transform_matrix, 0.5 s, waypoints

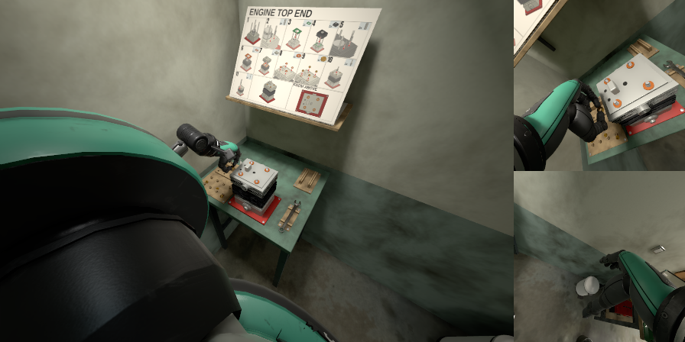R 378 -440 493, 0 0 -100, 100 0 0, 96, tips 15 -12 123, 21 106 124, 4 106 125, -13 107 122, -28 104 102. L 330 433 200, 3 1 -100, -98 -19 -3, 2, tips 18 -34 106, 18 -58 108, 7 -44 64, -10 -42 57, -21 -41 52. Base. Head 43 45. Camera 64 55 640, 51 48 -71, 68 -73 -1
right matrix: 0.000 1.000 0.000 0.378 1.000 0.000 0.000 -0.440 0.000 0.000 -1.000 0.493; gripper: 0.096; thumb: 0.015 -0.012 0.123; index: 0.021 0.106 0.124; middle: 0.004 0.106 0.125; ring: -0.013 0.107 0.122; little: -0.028 0.104 0.102
left matrix: 0.191 -0.981 0.032 0.330 -0.982 -0.191 0.009 0.433 -0.002 -0.033 -0.999 0.200; gripper: 0.002; thumb: 0.018 -0.034 0.106; index: 0.018 -0.058 0.108; middle: 0.007 -0.044 0.064; ring: -0.010 -0.042 0.057; little: -0.021 -0.041 0.052
base: 0.000 0.000 0.000
head: 0.751 0.784

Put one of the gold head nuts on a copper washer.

left matrix: 0.170 -0.984 0.052 0.348 -0.985 -0.170 0.009 0.341 0.000 -0.052 -0.999 0.218; gripper: 0.000; thumb: 0.018 -0.038 0.105; index: 0.019 -0.053 0.105; middle: 0.006 -0.044 0.064; ring: -0.010 -0.043 0.057
